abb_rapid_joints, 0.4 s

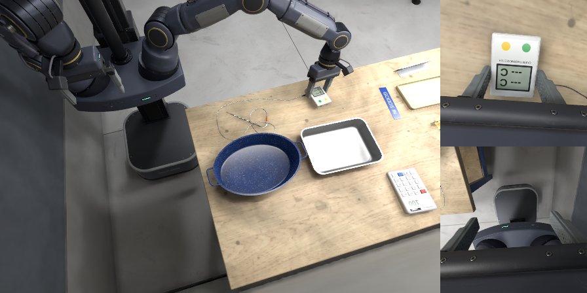R joints -50 23 -9 79 -11 91 43, 377 1 324, 0 0 -100, 0 -100 0, 110. L joints 60 45 -12 52 19 65 -67, 350 723 23, 27 -8 -96, 12 -99 12, 68. Torso joints 522. Camera 819 210 819, -40 9 -91, 27 96 -2
T_ROB_R: MoveAbsJ [-49.9,23.3,-8.6,78.9,-11.4,91.5,42.6], vmax, fine, tool0;
T_ROB_R: g_MoveTo 110.0;
T_ROB_L: MoveAbsJ [59.9,44.9,-12.0,51.5,18.7,65.0,-67.1], vmax, fine, tool0;
T_ROB_L: g_MoveTo 68.1;
Set_torso [522.4];

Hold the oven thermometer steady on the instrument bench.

T_ROB_L: MoveAbsJ [59.9,45.1,-12.1,51.0,18.6,65.4,-67.0], vmax, fine, tool0;
T_ROB_L: g_MoveTo 57.3;
